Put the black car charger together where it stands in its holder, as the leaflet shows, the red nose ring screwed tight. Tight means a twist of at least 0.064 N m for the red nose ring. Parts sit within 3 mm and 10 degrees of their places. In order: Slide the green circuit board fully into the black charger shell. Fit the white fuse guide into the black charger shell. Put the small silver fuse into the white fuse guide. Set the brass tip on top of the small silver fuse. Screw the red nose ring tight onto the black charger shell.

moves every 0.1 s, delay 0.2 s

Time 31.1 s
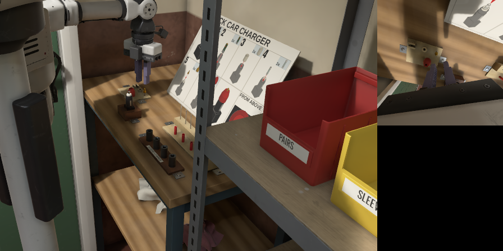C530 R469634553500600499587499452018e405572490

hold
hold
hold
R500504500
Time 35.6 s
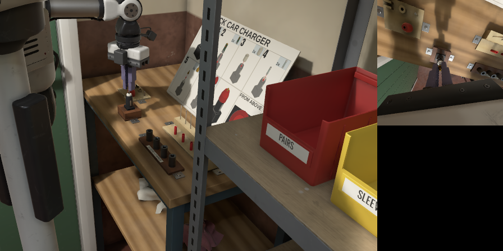C530 R462626523500600500587500452008e383565478

R500504500
R500503500
R500502500
R500502500
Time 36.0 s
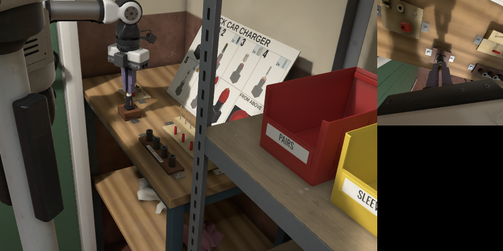C530 R462628523500600500587500452008e383566479

R500502501
R500502501
hold
hold
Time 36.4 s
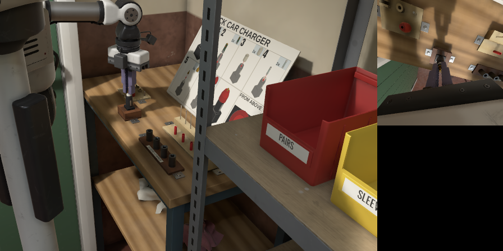C530 R462629524500600500587500452008e383566479

hold
R500500499500500500510
hold
R500500500
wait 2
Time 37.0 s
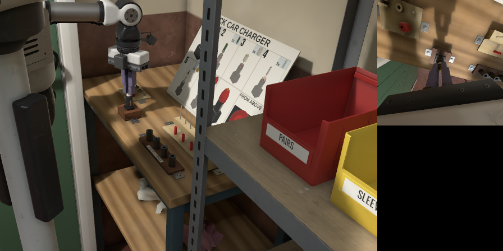C530 R462629523500600500587500452008e383566479

hold
R500494500
R500484500
R500480506500496500516
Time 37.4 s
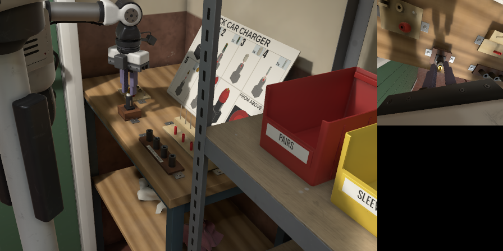C530 R462629523500600500587500452018e383566479

R498486515500489501500
R498495521500484501500
R498501523500482500500
R497504523500482500500
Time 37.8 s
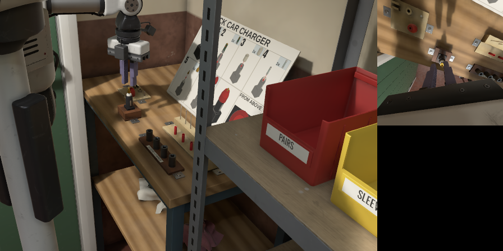C530 R461622528499600500592501461018e386563480

R498508522500483500500
R498511522500483500500
R498512522501482500500
R497512521501482501500
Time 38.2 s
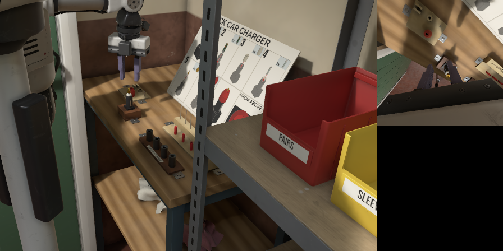C530 R461624538500600500599500487034e390564482

R498513520501482501500
R498514519500482500500
R498515519500483500500
R498515517501484500500
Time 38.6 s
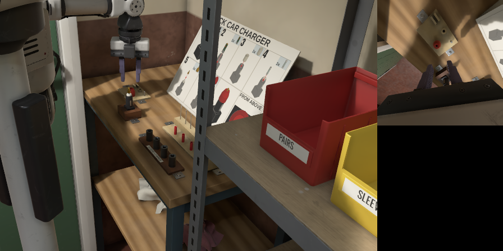C530 R460630547499600500599501515034e395567485

R499514514501485500500
R499510510500489500500
hold
R500501501
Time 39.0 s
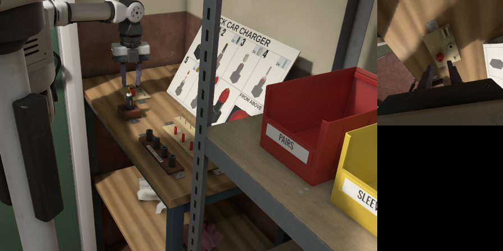C530 R459636554500600500593500538034e399571487

hold
hold
R500504500
R499509500
R499514500
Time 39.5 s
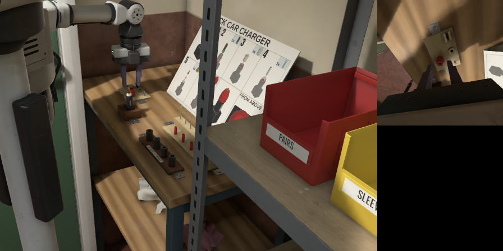C530 R459637555500600500592500540034e399571488

R500517501
R501515500
R500511500
R499506500
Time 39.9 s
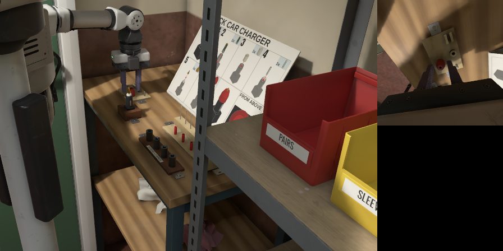C530 R459643555500600500592500539034e399574488

hold
hold
R500499500501500500483
hold
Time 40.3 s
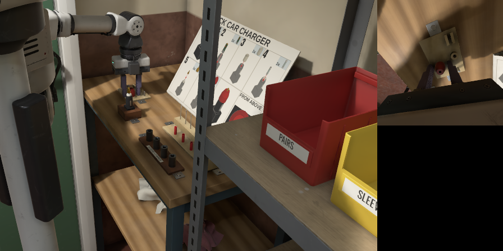C530 R459645555500600500592500540034e399575488

hold
hold
hold
hold
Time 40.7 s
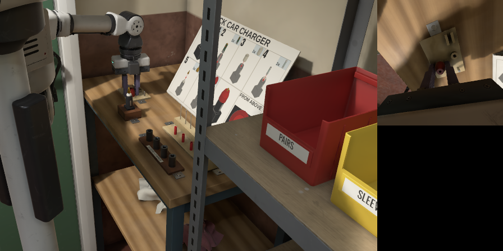C530 R459645555500600501592500540023e399575488

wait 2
R500496500
R500490500
R500481500
R500474500499498500500
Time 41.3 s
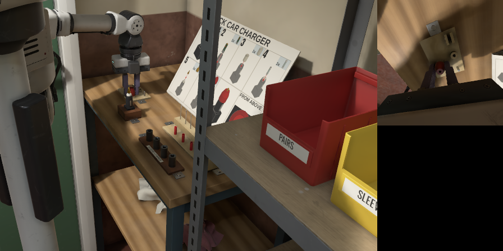C530 R459643555500600501592500540023e399574488

R500471498499492500500
R501471496500485501500
R501472493500482501500
R501473491500481500500
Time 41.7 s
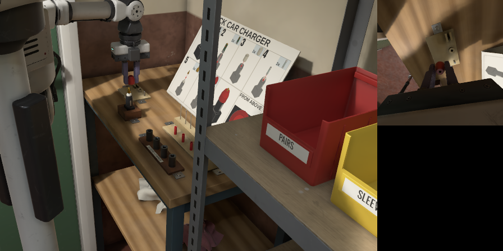C530 R459631554500600500586500550023e398567487

R501476486500481500500
R502480480500482500500e489488492
R503486475500482500500
R503492473500481500500
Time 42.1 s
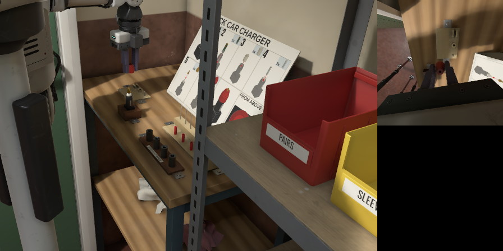C530 R460621547500600501569500573023e395560484

R503497471499481501500
R503500471499482500500
R503503471500482500500
R503504472500482500500
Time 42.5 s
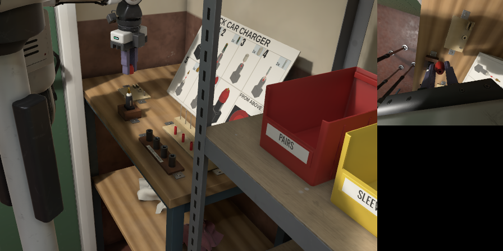C530 R461619535500600500546500589023e389556480

R502506475500483500500
R502507480499486500500
R501504489499492500500
hold
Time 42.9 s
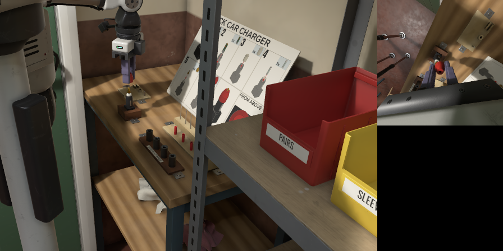C530 R462621524500600500522500598023e385553476

R500500500
hold
R500501500
R500502500
R500504500
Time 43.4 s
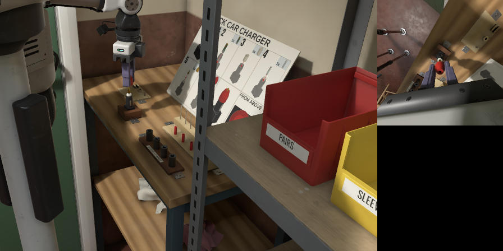C530 R462622523500600500520500598023e385553476

R500505501
R500505501
R500505500
R500505500
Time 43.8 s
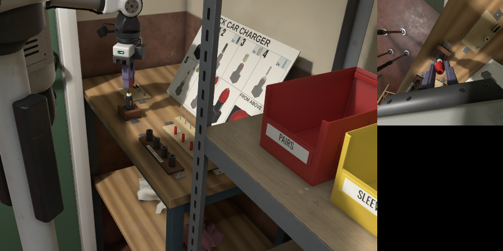C530 R462624524500600500520500598023e385554477

R500505500
R500505500
R500505500
R500505500
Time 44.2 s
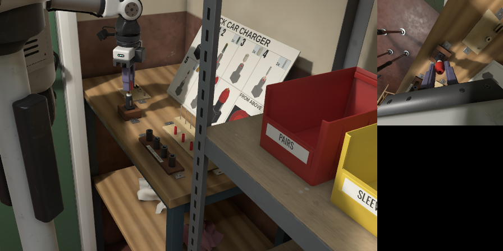C530 R462626524500600500520500598023e385555477

R500505500
R500505500
R500505499
R500505499
